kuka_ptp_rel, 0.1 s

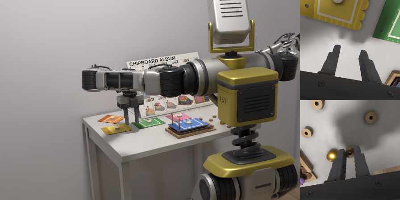R joints 102 46 -120 113 -91 66 -115, 399 -192 36, 0 1 -100, 0 -100 -1, 16. L joints 89 53 -100 97 -92 79 -128, 460 261 57, 0 0 -100, 13 -99 0, 36. Torso joints 331. Base. Camera -1177 674 653, 92 -28 -29, -31 -95 -5

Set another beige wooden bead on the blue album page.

R: PTP_REL {A1 2.10, A2 -1.58, A3 1.03, A4 0.88, A5 2.30, A6 1.17, A7 1.35}
R: GRIP(8.8)
